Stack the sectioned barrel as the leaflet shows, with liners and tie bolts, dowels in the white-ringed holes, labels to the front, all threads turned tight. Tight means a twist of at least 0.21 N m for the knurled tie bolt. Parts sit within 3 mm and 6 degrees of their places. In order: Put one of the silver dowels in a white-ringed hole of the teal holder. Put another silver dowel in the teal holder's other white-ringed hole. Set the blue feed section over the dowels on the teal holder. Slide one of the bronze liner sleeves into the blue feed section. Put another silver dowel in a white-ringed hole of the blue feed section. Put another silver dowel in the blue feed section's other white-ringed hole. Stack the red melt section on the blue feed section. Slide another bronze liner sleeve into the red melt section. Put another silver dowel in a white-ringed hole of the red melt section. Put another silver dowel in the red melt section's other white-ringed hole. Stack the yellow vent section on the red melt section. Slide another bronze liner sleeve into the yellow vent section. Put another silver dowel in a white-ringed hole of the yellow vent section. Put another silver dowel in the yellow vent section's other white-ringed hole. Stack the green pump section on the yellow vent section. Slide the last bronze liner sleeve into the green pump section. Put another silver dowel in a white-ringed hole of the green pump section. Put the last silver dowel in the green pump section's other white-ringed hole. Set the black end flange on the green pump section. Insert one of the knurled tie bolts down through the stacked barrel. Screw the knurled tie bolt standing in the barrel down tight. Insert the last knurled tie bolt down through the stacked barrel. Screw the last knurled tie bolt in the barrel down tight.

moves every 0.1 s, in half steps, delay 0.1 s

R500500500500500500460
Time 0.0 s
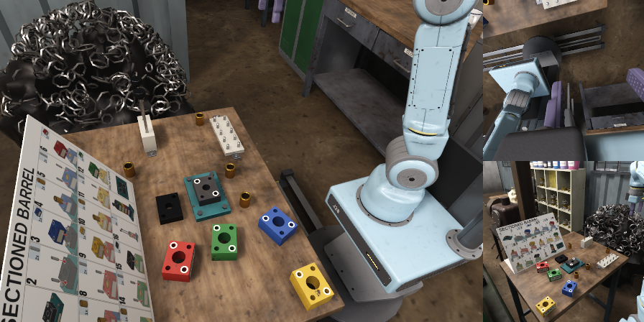C545 R523574442501600499464501593072e593539402

R494516496500504500460
R487544487500512500460
R475576479500522500460
R467602473500530500472
R461616468500534500500
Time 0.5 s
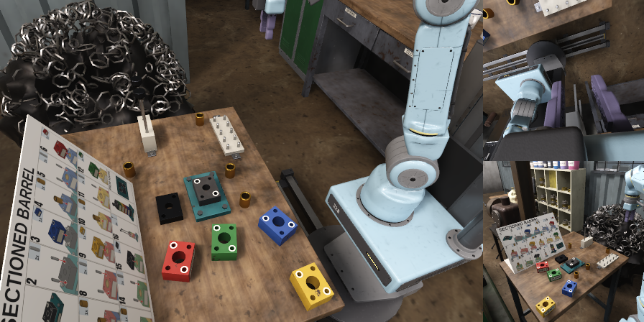C545 R519589437501600499479501598019e591539401

R461620466500536502500
R461622466500536502500
R461624466500536500500
R459624466500536500500
R461618468502536502500
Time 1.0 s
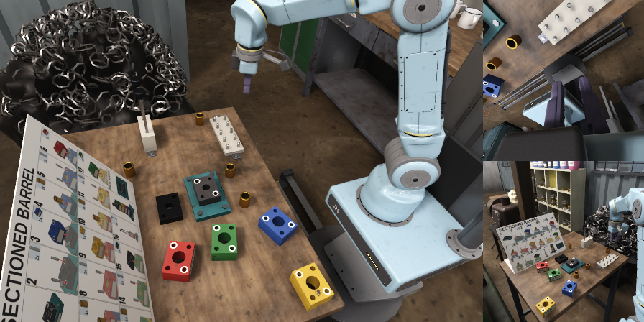C545 R508623428501600499513501599018e579543400

R461622466502536502500
R463620466500534500500
R471600475500528500500
R479578483500520502500
R488548489500512502500
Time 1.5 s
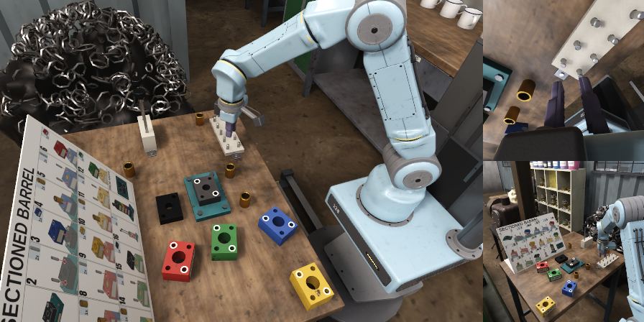C545 R500650421500600500539500592018e564551398

hold
hold
hold
R500502502
R500514502
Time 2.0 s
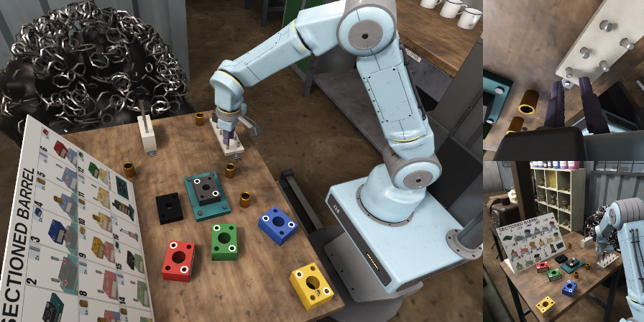C545 R499654420500600500542500591018e560553398

R502524502
R502528504
R502526506500500500482
R502516504
hold
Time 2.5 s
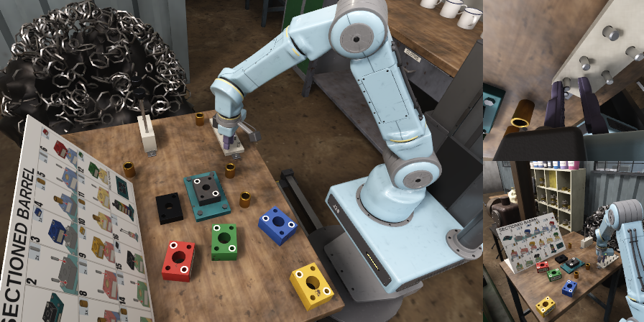C545 R499660421500600500542500591014e557555399

hold
hold
hold
R500498500
R500484500
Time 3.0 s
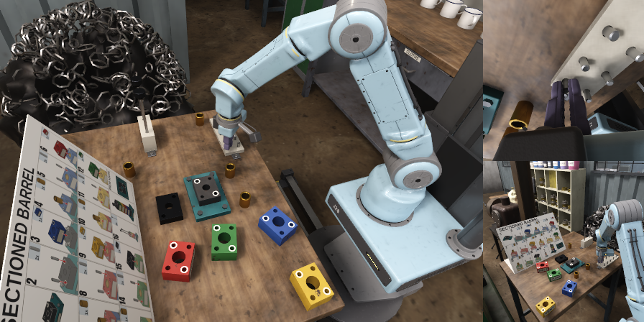C545 R500660421500600500542500591006e557555399

R498468496
R495458472500506500500
R492454444500512500500
R490464415500514500500
R485476395500516500500
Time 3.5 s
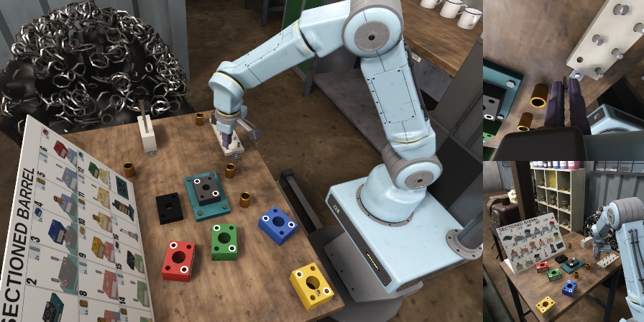C545 R498651413500600500547500588006e561552395

R483486385500516498500
R485488385500516500500
R485488391498516500500
R486490399498514500500
R490500419500512500500
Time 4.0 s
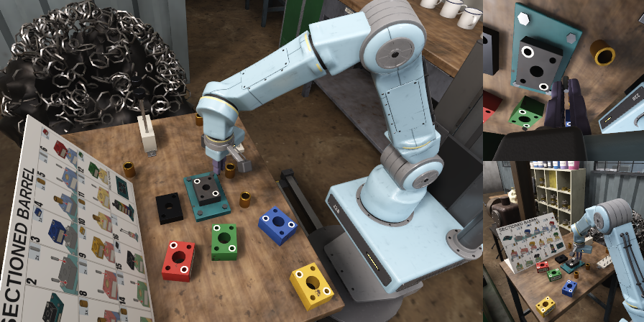C545 R494647383500600500560500580006e563552380

R492506444500508500500
R495506474
hold
hold
hold
hold
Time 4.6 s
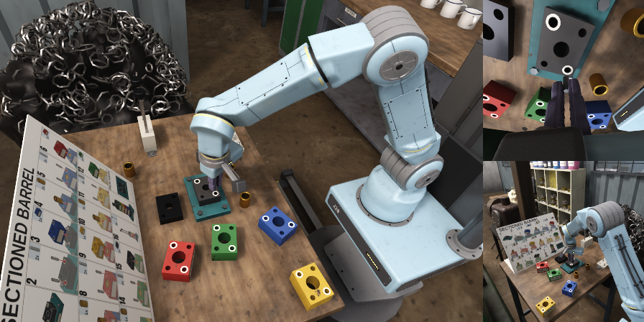C545 R493648372500600500564500577006e562553374

hold
R502504502
R502508504
R500510504
R500512502
R500512500
R500510500
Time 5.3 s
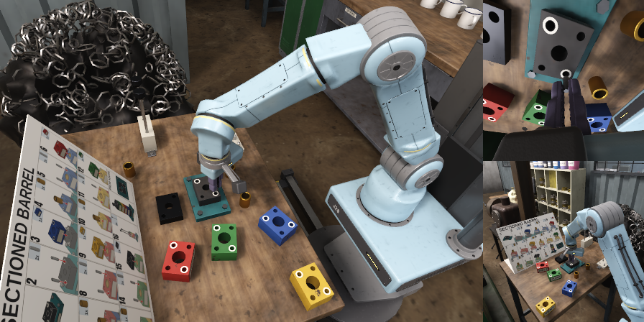C545 R493650373500600500564500577006e561554374

R500510500
R500512500
R500512500
R500512500
R500510500
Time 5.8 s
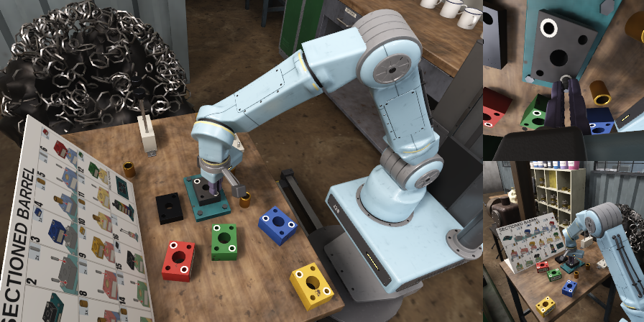C545 R493653373500600500564500577006e560555374

R500510500
R500508500
hold
hold
R500502500500500500510
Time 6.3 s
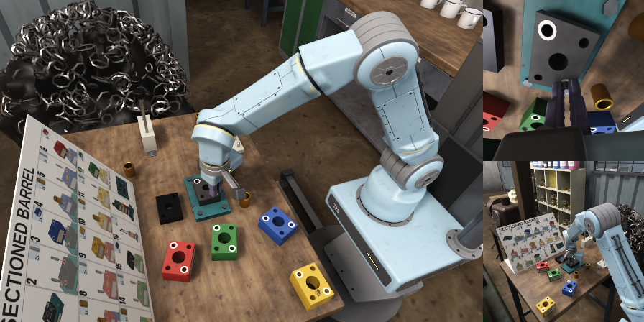C545 R493655373500600500564500577006e559556373

R500502500500500500507
hold
hold
R500492498
R498476496
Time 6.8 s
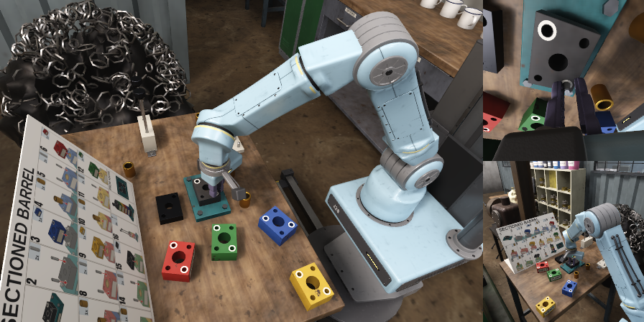C545 R493655373500600500564500577013e559556373

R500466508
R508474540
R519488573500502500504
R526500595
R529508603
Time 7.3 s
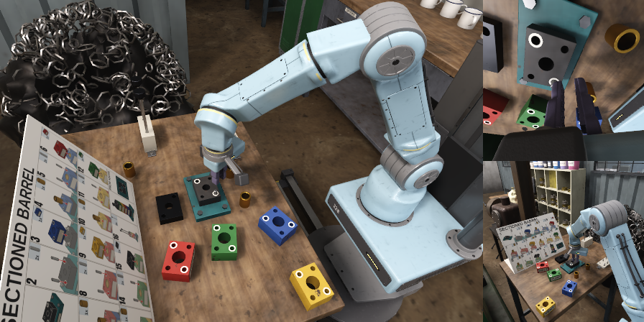C545 R495649381500600500564500577015e562552378

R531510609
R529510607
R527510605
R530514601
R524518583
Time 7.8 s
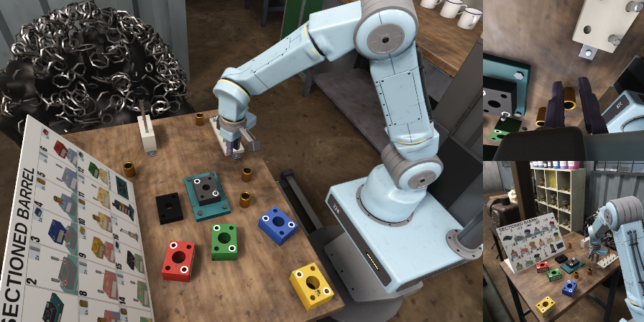C545 R504652413500600500565500576017e564550393

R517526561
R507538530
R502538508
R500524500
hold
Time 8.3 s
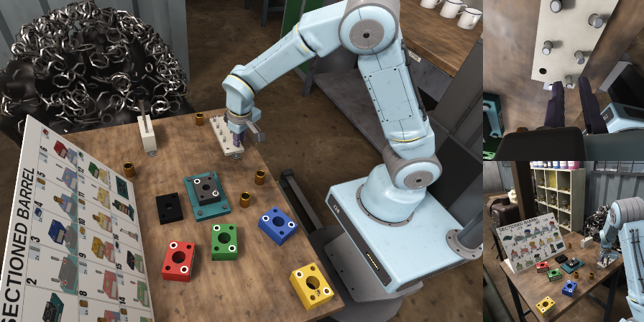C545 R507660424500600500564500576017e560553398

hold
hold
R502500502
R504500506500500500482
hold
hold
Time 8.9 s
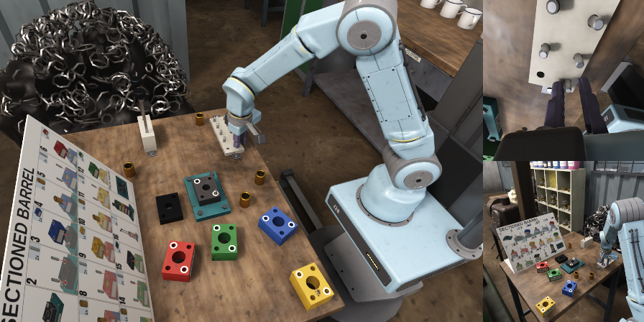C545 R507661424500600500565500576015e560553398

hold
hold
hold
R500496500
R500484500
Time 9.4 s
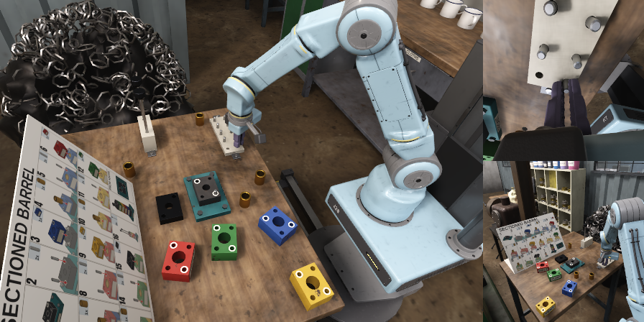C545 R507661424500600500565500576006e560553398

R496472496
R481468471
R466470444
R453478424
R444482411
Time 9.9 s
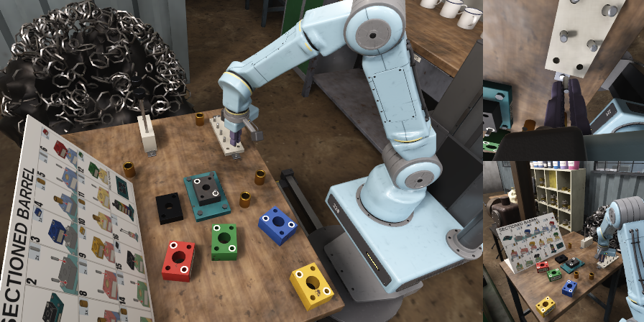C545 R502653416500600500565500576006e562552392

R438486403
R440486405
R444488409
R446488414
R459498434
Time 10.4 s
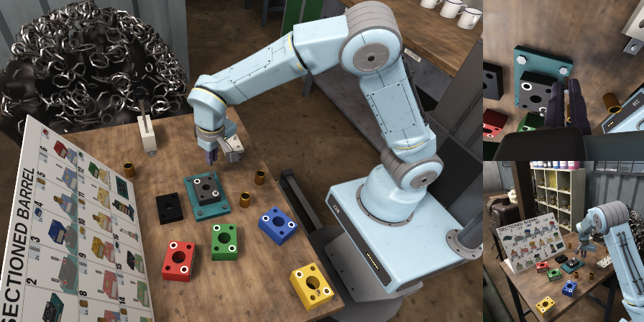C545 R487650393500600500565499576006e556556382

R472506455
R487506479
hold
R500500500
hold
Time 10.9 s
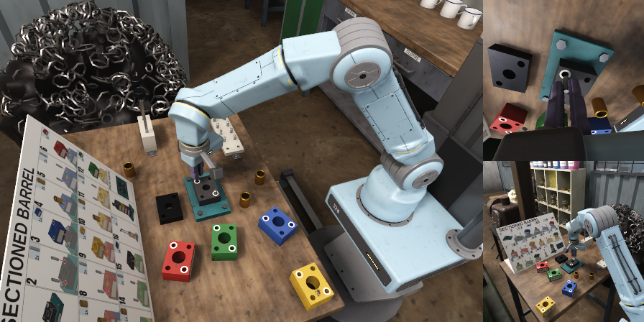C545 R481650382500600500565500576006e552560377

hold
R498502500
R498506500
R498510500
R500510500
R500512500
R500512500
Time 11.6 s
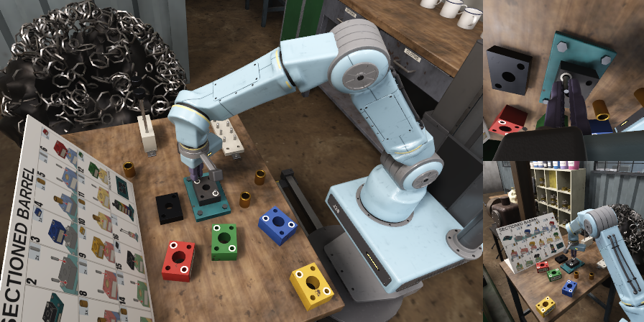C545 R480652382500600500564500576006e551561377

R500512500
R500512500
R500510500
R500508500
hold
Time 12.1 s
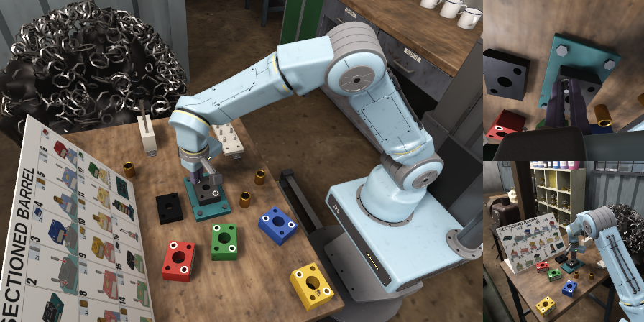C545 R480655382500600500565500576006e550562377

hold
R500502500500500500510
R500502500500500500507
hold
hold
